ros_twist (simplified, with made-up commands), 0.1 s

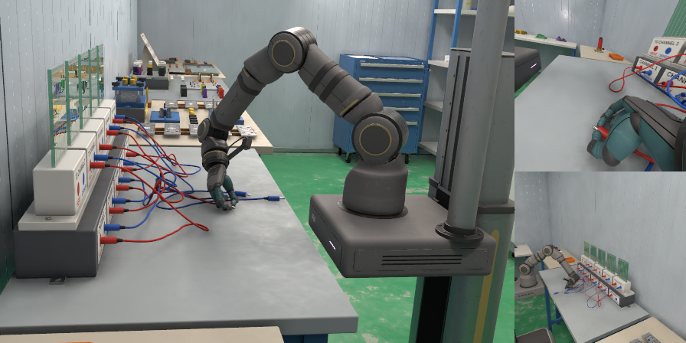R 351 -124 0, -46 29 -84, 54 84 0, 2, tips 15 28 90, 16 49 91, 6 38 52. Base. Camera 500 1141 439, -15 -95 -26, -99 15 5

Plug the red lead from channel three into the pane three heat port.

twist: {linear: {x: 0.001, y: 0.008, z: -0.005}, angular: {x: 0.00, y: 0.00, z: 0.00}}
gripper: {position: 0.000}
thumb: {thumb_x: -0.008, thumb_y: -0.016, thumb_z: 0.005}
index: {index_x: -0.006, index_y: 0.020, index_z: 0.010}
middle: {middle_x: 0.000, middle_y: 0.000, middle_z: 0.000}
cmd_vel: {linear: {x: 0.000, y: 0.000}, angular: {z: 0.00}}
